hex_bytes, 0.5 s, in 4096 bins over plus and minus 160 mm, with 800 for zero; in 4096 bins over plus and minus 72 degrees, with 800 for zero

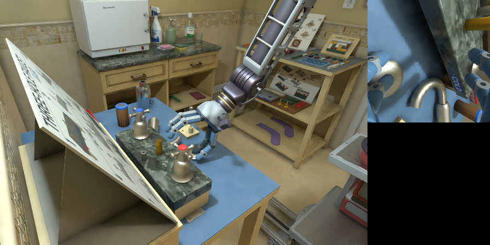R 13 405 547, -68 68 -25, -69 -72 -8, 100, tips 19 -58 147, 18 58 147, -18 58 146, -18 -58 147. Base. Camera 467, 1 52 85, 100 -3 0

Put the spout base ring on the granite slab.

80485D7458637F67F352480087380080079980080077E80C80089080E800800800
